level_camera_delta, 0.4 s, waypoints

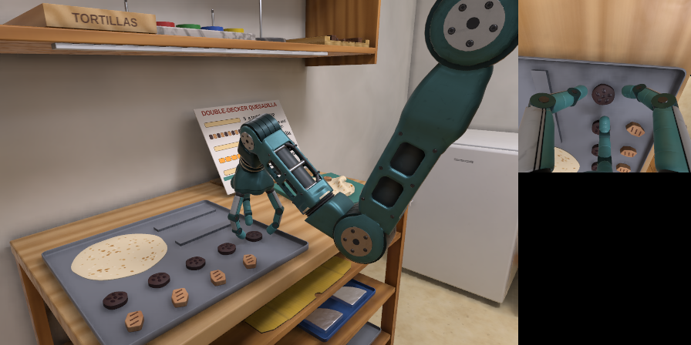R -22 348 728, 0 100 0, 30 0 -95, 60, tips 0 -39 153, 33 19 153, -33 19 153. Base. Camera 384, -1 28 96, 100 3 0

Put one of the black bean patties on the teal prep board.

R501516504500500500477t500514500i489494500m511494500 B500500500
